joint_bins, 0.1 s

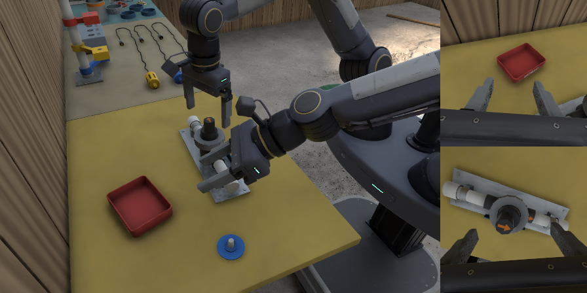R joints -8 38 6 67 -23 81 173, 559 -173 142, 0 0 -100, 42 -91 0, 110. L joints -16 35 7 97 85 -13 77, 631 16 142, 76 -31 -57, -38 -93 0, 60. Torso joints 401. Base. Camera 746 397 544, -27 -71 -65, -93 37 -2

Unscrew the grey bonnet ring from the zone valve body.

126 130 122 134 132 118 127 204 128 128 128 128 128 128 128 138 128 128 128 128
